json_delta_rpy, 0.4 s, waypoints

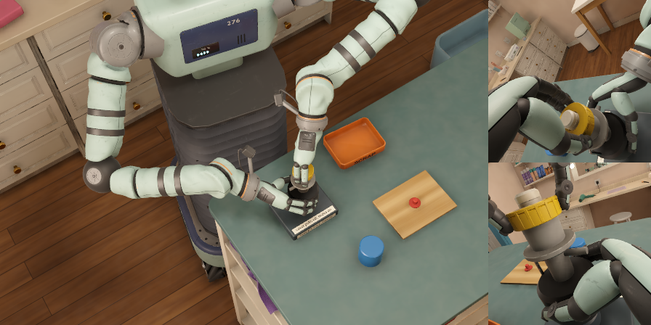R 471 64 96, -15 89 -42, 99 17 0, 62, tips 13 3 104, 17 77 105, 3 79 105. L 472 59 190, -1 0 -100, -87 49 1, 40, tips 12 -13 104, 18 -65 105, 3 -65 105. Camera 1239 -251 1565, -52 12 -85, 34 94 -7

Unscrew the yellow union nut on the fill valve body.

{"right": {"position": {"x": 0.9, "y": -0.9, "z": 0.3}, "rotation": {"roll": 0.0, "pitch": 0.1, "yaw": 0.3}, "grip": 0.60, "thumb": {"thumb_x": 3.1, "thumb_y": 51.0, "thumb_z": -16.0}, "index": {"index_x": -0.4, "index_y": -35.8, "index_z": -5.8}, "middle": {"middle_x": -0.1, "middle_y": -19.9, "middle_z": -2.3}}, "left": {"position": {"x": 2.4, "y": -0.5, "z": 0.2}, "rotation": {"roll": 0.0, "pitch": -0.2, "yaw": 48.2}, "grip": 0.31, "thumb": {"thumb_x": 1.6, "thumb_y": -15.8, "thumb_z": -2.8}, "index": {"index_x": -0.8, "index_y": 10.7, "index_z": -1.8}, "middle": {"middle_x": 0.4, "middle_y": 5.6, "middle_z": -1.6}}}
